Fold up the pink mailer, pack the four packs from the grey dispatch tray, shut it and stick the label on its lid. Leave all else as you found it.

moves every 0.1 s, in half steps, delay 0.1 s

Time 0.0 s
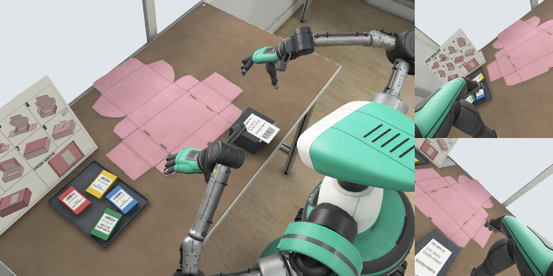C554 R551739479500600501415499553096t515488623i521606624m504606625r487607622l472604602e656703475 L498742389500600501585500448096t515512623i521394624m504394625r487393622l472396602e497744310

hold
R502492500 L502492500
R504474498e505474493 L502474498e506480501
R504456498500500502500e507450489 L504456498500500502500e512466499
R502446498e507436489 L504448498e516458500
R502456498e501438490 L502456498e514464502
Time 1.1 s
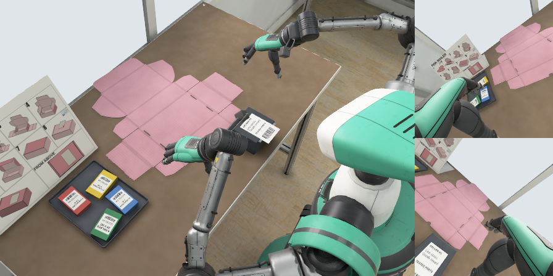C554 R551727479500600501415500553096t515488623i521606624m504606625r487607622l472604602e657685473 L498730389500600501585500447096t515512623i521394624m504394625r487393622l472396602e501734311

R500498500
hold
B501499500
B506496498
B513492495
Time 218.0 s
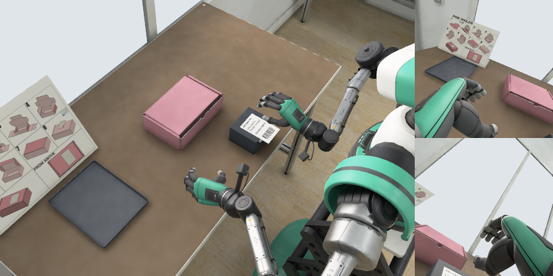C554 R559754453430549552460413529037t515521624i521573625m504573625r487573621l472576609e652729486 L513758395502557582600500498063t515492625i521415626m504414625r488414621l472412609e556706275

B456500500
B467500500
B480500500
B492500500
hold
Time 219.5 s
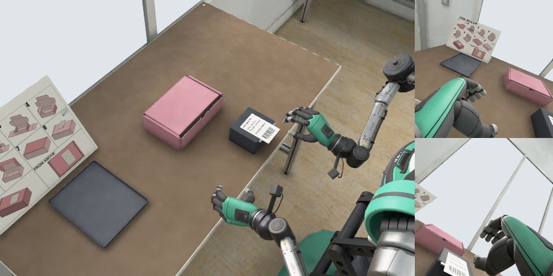C554 R573755442430549552460413529037t515521624i521573625m504573625r487573621l472576609e664731476 L527758385502557582600500498063t515492625i521415626m504414625r488414621l472412609e568706266

R491588509500502500500e492528481
R487582512e486524482
R480556516
R472532521
R469512524
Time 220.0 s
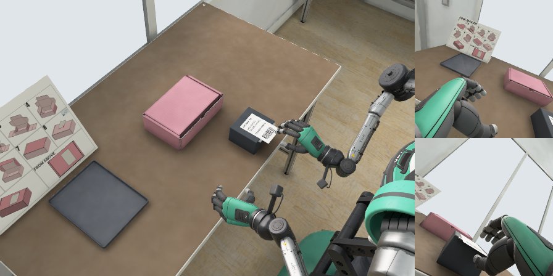C554 R569774446431549553461413529037t515521624i521573625m504573625r487573621l472576609e661736472 L527758385502557582600500498063t515492625i521415626m504414625r488414621l472412609e568706266

R470502522
R482498514
hold
hold
hold
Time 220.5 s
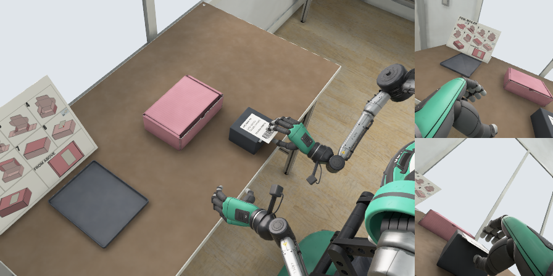C554 R564775450431549553461413530037t515521624i521573625m504573625r487573621l472576609e660736472 L527758385502557582600500498063t515492625i521415626m504414625r488414621l472412609e568706266

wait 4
R502498500t500504500i500496500m500495500r500496500l500494500
hold
Rt500504500i500496500m500495500r500496500l500494500
R500500500t500503500i500496500m500495500r500496500l500495500
Rt500503500i500496500m500495500r500496500l500495500
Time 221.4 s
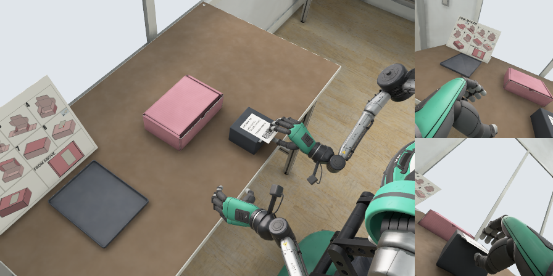C554 R564775450431549553461413530027t515525624i521568625m504567625r487568621l472568609e660736472 L527758385502557582600500498063t515492625i521415626m504414625r488414621l472412609e568706266

Rt500503500i500496500m500495500r500496500l500495500
Rt500503500i500496500m500495500r500496500l500495500
Rt500503500i500496500m500495500r500496500l500495500
Rt500504500i500496500m500495500r500496500l500495500
Ri500495500m500495500r500496500l500495500
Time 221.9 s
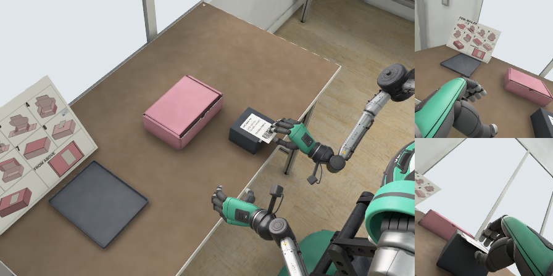C554 R564775450431549553461413530015t515530624i521561625m504559625r487562621l472560609e660736472 L527758385502557582600500498063t515492625i521415626m504414625r488414621l472412609e568706266

Rt500504500i500495500m500495500r500496500l500495500
Rt499504500i500495500m500495500r500496500l500495500
Rt499504500i500495500m500495500r500496500l500496500
Rt500504500i500495500r500496500
Rt500504500i500495500r500495500
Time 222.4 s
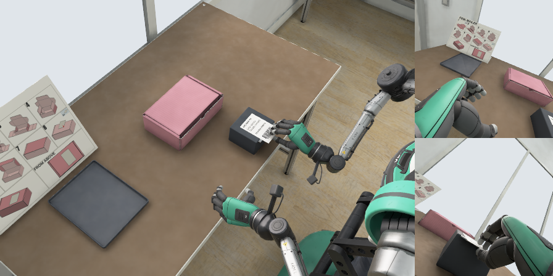C554 R564775450431549553461413530003t515535624i521554626m504552626r487556621l472553609e660736472 L527758385502557582600500498063t515492625i521415626m504414625r488414621l472412609e568706266

Rt500502499i500499499r500493500l500497500
R500500500t501507498i500497498m500497498r500493500l500496500
Rt501512495i500495497m500495497
Rt501513495r501498499
Rm501494498r501497499
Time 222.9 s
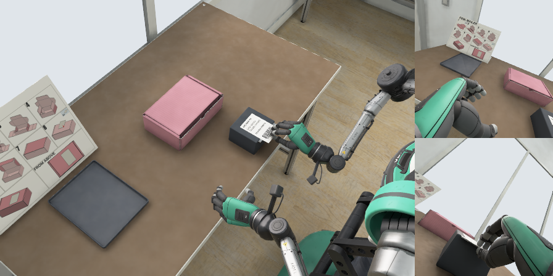C554 R564775450431549553461413529000t515538623i521551624m503552625r487550622l472549609e660736472 L527758385502557582600500498063t515492625i521415626m504414625r488414621l472412609e568706266

Rt501512496m501494497r501496498
Rr501497499
Ri499496499
R502494498
R505480495
R513462490e506482513
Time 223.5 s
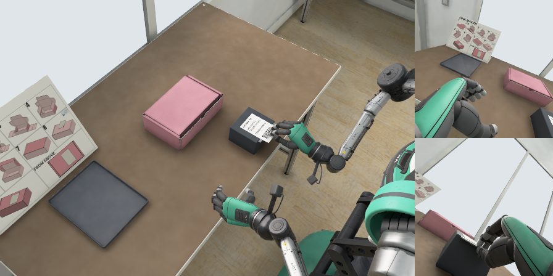C554 R564774450431549553461413529000t515538623i521551625m504551625r488550622l472549609e661735472 L527758385502557582600500498063t515492625i521415626m504414625r488414621l472412609e568706266

R519444488e508476517
R520430486t501510497i500494498m500496499e512476519
R524422483e514478518
R526418481e512476517
R528416481500500500500e510476515
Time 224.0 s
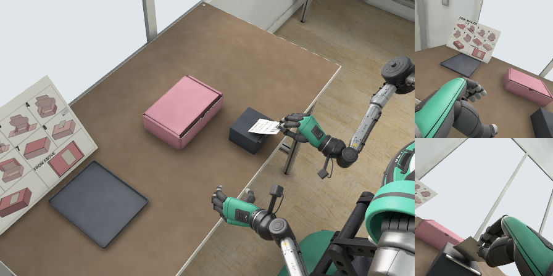C554 R570757445431550552460413530000t515539623i521551625m504550625r488547621l472549609e663729477 L527758385502557582600500498063t515492625i521415626m504414625r488414621l472412609e568706266

R520434486
R511468493
R502492500t501511496i499493497m501495497
hold
hold
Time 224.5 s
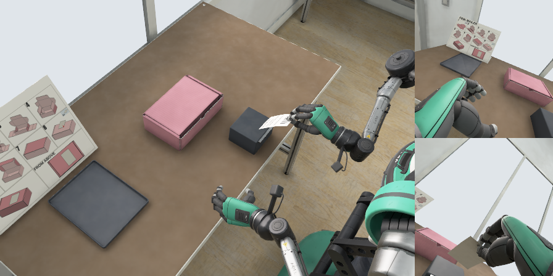C554 R573746443431550552460413530000t515539623i521551625m504549625r488547621l472549609e665726478 L527758385502557582600500498063t515492625i521415626m504414625r488414621l472412609e568706266

hold
hold
B503500500
B508500500
B514500500
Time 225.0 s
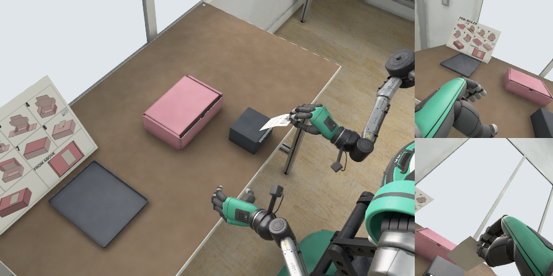C554 R573746443431550553460413530000t515539623i521551625m505549625r488547621l472549609e663727479 L527758385502557582600500498063t515492625i521415626m504414625r488414621l472412609e567706267

B520500500
B525500500
B530500501
B534500501
B538500500
